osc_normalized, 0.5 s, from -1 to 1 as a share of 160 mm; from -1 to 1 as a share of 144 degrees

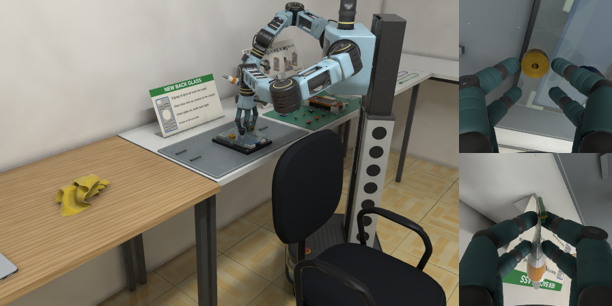R 466 -138 152, 44 16 -88, -40 92 -4, 0, tips 19 -4 129, 19 10 129, -19 13 129, -19 -11 130. L 420 133 52, 0 0 -100, 33 94 0, 32, tips 19 24 131, 19 -24 131, -19 -24 131, -19 24 131. Base. Camera 301 1733 685, 11 -90 -43, -99 -12 0

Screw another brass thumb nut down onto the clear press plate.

[0.000, 0.000, 0.000, 0.000, 0.000, 0.000, 1.00, -0.001, 0.006, -0.005, 0.000, 0.000, 0.000, 0.000, 0.000, 0.000, 0.000, 0.000, 0.000, -0.001, 0.002, 0.001, 0.000, 0.000, 0.003, 0.47, 0.000, -0.012, 0.000, 0.000, 0.017, 0.000, 0.000, 0.019, 0.002, 0.000, -0.013, -0.001, 0.000, 0.000, 0.000]
